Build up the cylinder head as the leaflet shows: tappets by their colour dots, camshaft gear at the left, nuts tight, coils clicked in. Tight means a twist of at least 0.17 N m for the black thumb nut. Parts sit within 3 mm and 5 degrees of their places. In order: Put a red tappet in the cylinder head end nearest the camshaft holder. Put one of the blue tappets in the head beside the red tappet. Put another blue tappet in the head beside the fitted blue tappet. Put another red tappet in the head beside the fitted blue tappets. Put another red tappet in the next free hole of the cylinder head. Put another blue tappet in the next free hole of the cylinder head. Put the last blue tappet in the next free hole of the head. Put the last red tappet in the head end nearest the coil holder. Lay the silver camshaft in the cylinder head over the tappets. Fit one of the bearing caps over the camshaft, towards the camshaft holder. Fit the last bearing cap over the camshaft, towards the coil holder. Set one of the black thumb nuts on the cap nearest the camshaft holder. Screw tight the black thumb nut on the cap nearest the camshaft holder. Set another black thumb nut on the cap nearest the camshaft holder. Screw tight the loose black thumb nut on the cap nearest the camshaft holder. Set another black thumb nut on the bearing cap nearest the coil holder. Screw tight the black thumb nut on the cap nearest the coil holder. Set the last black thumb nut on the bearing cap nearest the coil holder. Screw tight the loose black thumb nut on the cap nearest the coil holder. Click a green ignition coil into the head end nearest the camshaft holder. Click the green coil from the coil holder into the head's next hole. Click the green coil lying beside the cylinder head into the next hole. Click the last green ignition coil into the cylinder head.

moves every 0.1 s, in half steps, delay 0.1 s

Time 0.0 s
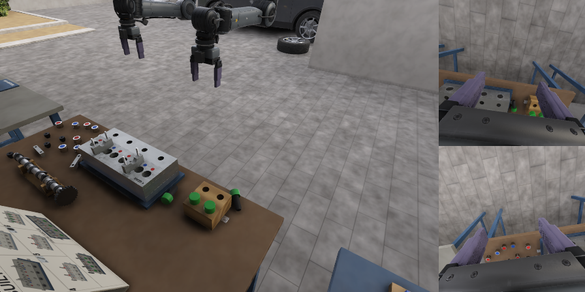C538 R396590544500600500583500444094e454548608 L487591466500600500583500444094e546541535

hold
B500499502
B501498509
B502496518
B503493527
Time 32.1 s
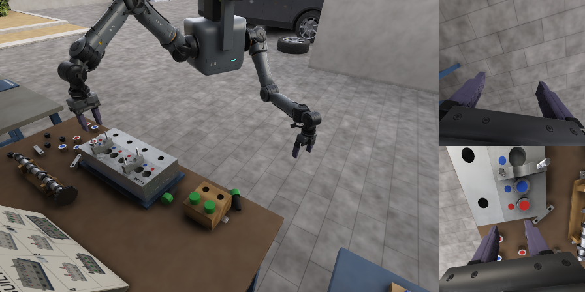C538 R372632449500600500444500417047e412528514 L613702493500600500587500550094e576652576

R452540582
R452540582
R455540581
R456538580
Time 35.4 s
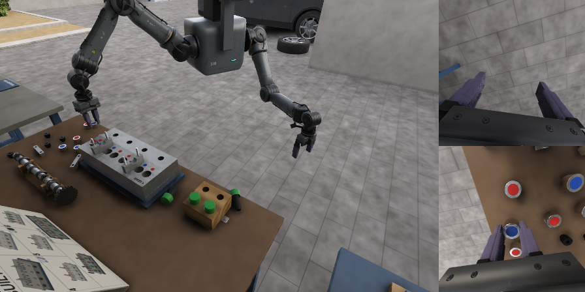C538 R353651485499600500443500418029e399529524 L613702493500600500587500550094e576652576

R550444422
R551444423
R551444423e520490493
R551446423e506498499
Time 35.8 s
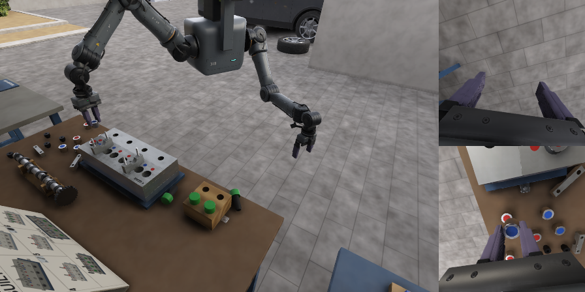C538 R364639468499600500443500418029e407525521 L613702493500600500587500550094e577652576

R551444423e498504496
R550444425e500508487
R550446422e504514475
R551450421e516518462
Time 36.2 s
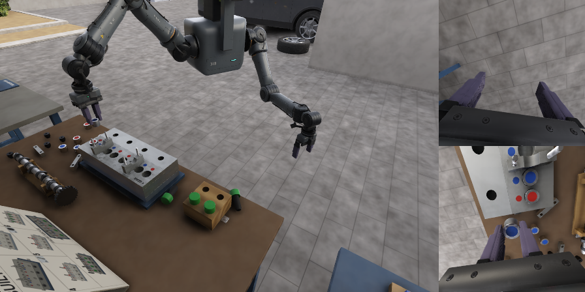C538 R375626451499600500443500418029e408525520 L613702493500600500587500550094e577652576

R555460419
R557476416
R553508422
R543538435
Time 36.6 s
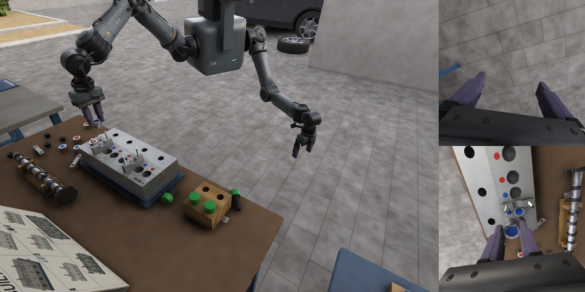C538 R387618433499600500443500418029e415530510 L613702493500600500587500550094e577652576

R524564463
R507574488
R500568500
R499550502
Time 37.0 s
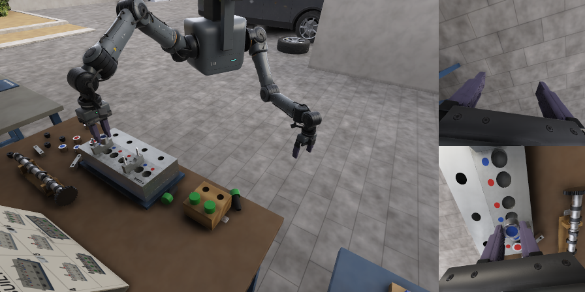C538 R393630423499600500443500418029e417538501 L613702493500600500587500550094e577652576

R500526500
hold
hold
hold
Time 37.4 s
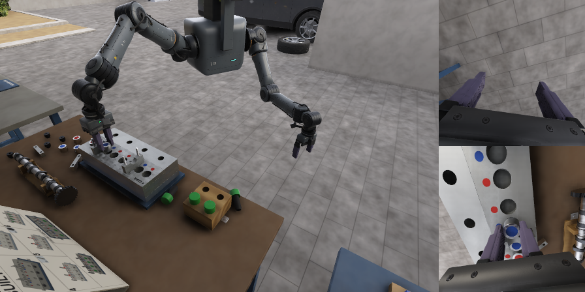C538 R394637423499600500443500418029e416541500 L613702493500600500587500550094e576652576

hold
R496506502
R493514502
R495518504501500498500
R499518502
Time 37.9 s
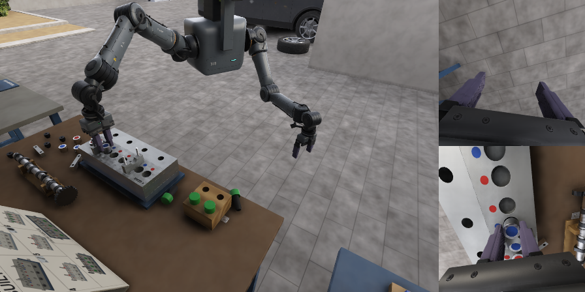C538 R393639424500600500443500418029e415542499 L613702493500600500587500550094e576652576

R500520500
R500524500
R500516500
hold
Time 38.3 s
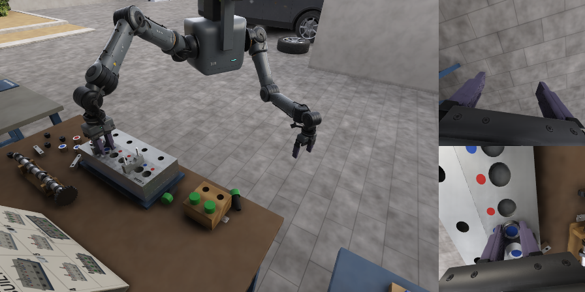C538 R393643424500600500443500418029e414544498 L613702493500600500587500550094e576652576

hold
R500502500500500500511
hold
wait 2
R500502500
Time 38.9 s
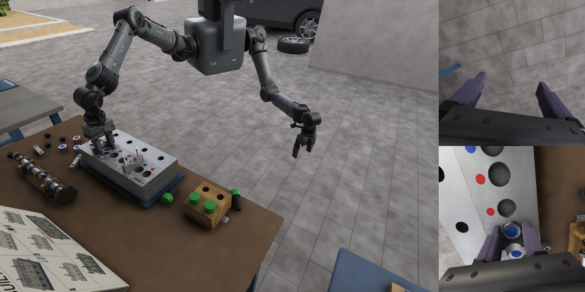C538 R393643424500600500443500418040e414544498 L613702493500600500587500550094e576652576

hold
R500488500
R500466500
R500440500
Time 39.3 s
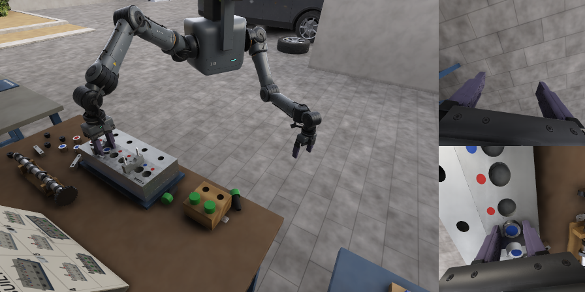C538 R393641424500600500443500418040e414544498 L613702493500600500587500550094e576652576

R500420500
R496410505500500500507
R488410516
R471434538
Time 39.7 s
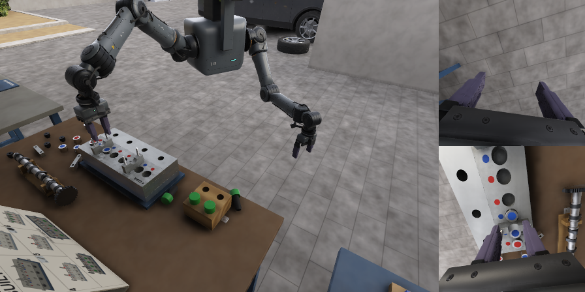C538 R392624425500600500443500418040e417536503 L613702493500600500587500550094e576652576

R452470562
R441502576
R439518579e457482550
R441528576e456490547
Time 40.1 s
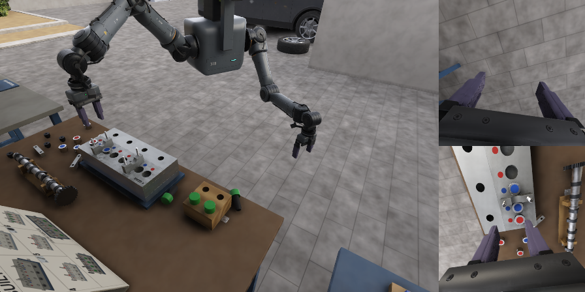C538 R381618439500600500443500418047e413528513 L613702493500600500587500550094e576652576

R443536574e460494545
R443540574e464496540
R443540574e465498539
R444540573e466502537
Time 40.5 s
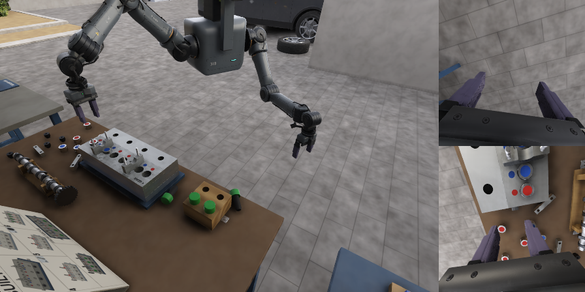C538 R368626455500600500443500418047e403527523 L613702493500600500587500550094e576652576

R444540573
R444540573
R444540573
R445538574
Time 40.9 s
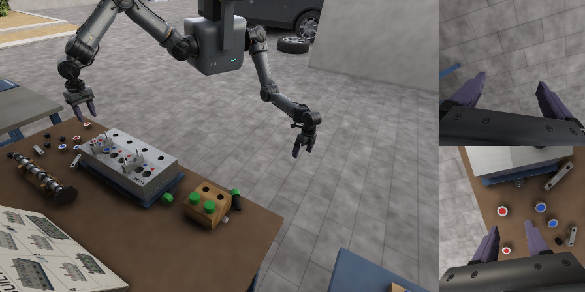C538 R356635472500600500443500418047e396528531 L613702493500600500587500550094e576652576

R444538573
R444540573
R444540573
R448542568
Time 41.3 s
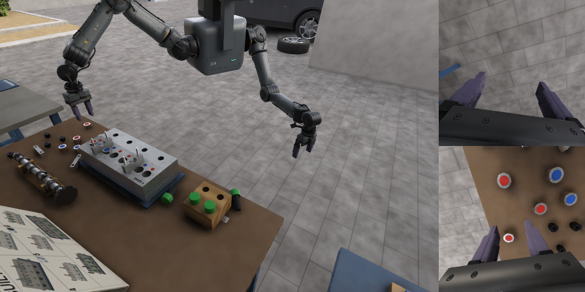C538 R343644488501600500444501417047e390530537 L613702493500600500587500550094e576652576

R454546560
R467548546
R482544524
R494532508
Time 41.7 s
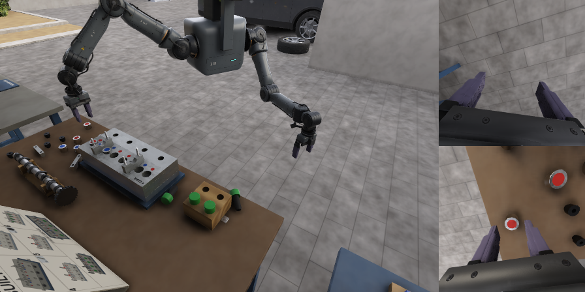C538 R335654500501600500443501418047e385535539 L613702493500600500587500550094e576652576

hold
hold
hold
hold
R500512500
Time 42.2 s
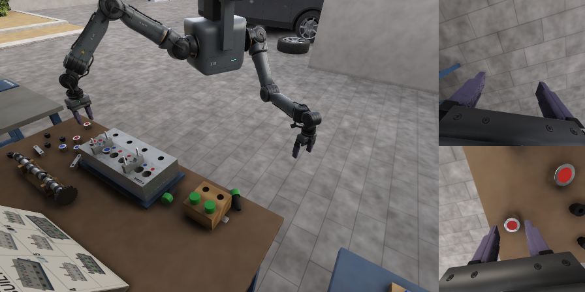C538 R334657500500600500443500418047e383537539 L613702493500600500587500550094e576652576

R501524498
R501526498
R500520500
R499512502
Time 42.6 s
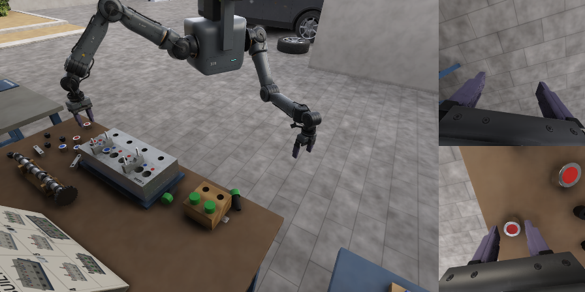C538 R334661500500600500444500417047e382540538 L613702493500600500587500550094e576652576

hold
hold
R500500500499500502460
R500500500500500500460
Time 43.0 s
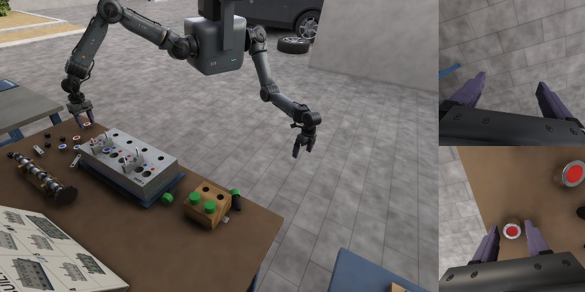C538 R334663500500600500444500417047e381541538 L613702493500600500587500550094e576652576

R500500500500500500460
hold
hold
R500500500500500500461
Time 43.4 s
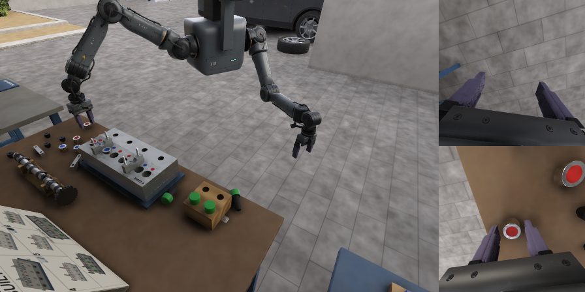C538 R334663500500600500444500417039e381541538 L613702493500600500587500550094e576652576

hold
hold
R501496498
R506478492
R513456483
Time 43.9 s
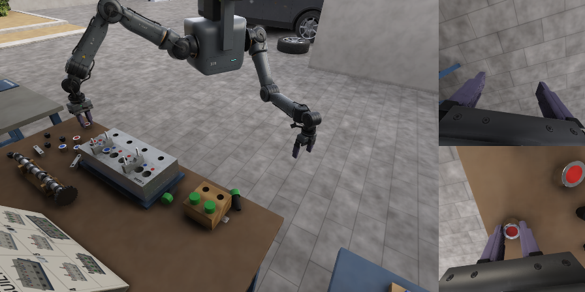C538 R334663500500600500444500417029e381540538 L613702493500600500587500550094e576652576

R531446460e522470501
R548448441e525472494
R559450430e528476484
R563452425e529478479
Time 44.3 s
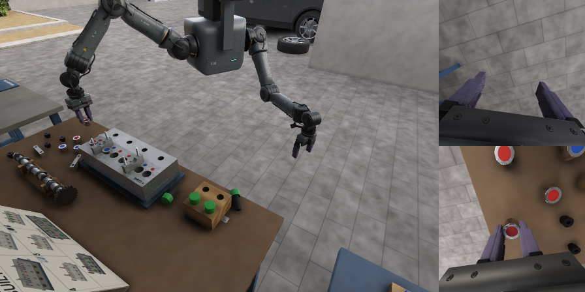C538 R341652492500600500444500417029e386534538 L613702493500600500587500550094e576652576

R561452424e528482476
R560452425e527484475
R560452425
R561450424
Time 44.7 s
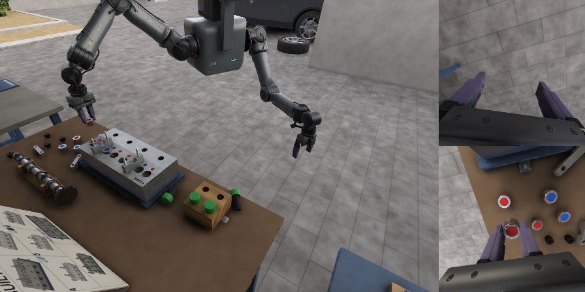C538 R355641475500600500443500418029e392530533 L613702493500600500587500550094e577652576

R561452424
R560452425
R560452425
R560452425
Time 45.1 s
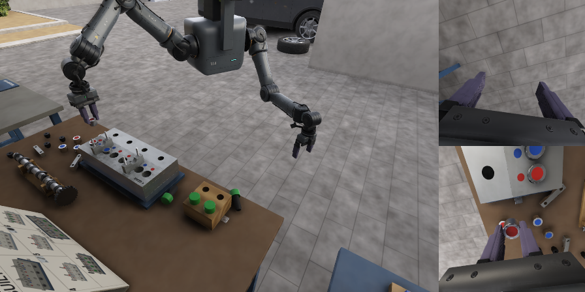C538 R368631458500600500443500418029e400527526 L613702493500600500587500550094e577651576

R563454425
R563456425
R563464422
R564478420
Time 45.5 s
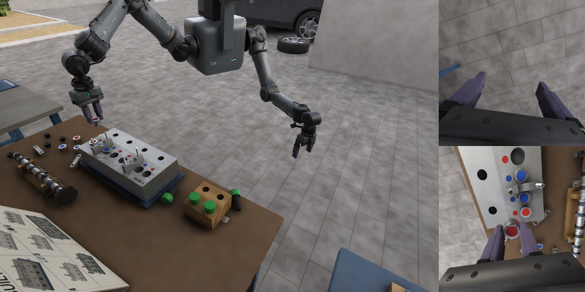C538 R382620442500600500443500418029e409527516 L613702493500600500587500550094e577651576

R563508422
R559538427
R546562444
R533574460
